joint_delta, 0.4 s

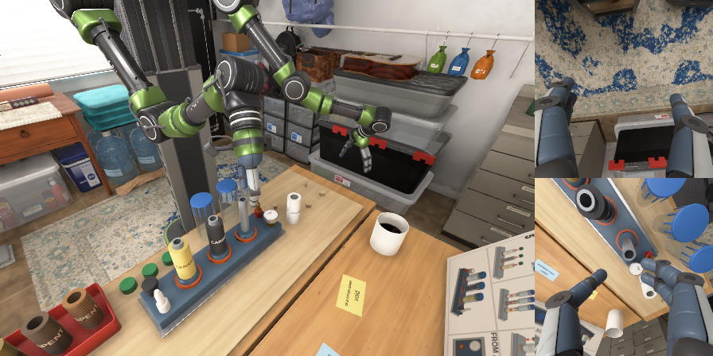R joints -22 30 94 -26 -92 -146, 636 -47 1037, 0 0 -100, -94 35 0, 46, tips 0 -32 145, 12 31 146, -12 31 147. L joints 41 33 46 -26 -110 -43, 442 593 790, 0 0 -100, -100 0 0, 126, tips 0 75 145, 12 -74 147, -12 -74 147. Torso joints 658. Base. Camera 1014 -248 1383, -68 44 -59, 55 84 -1

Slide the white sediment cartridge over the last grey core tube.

R405540375455539609500t500500500i500500500m500500500 L500500501500500500500 B500500500
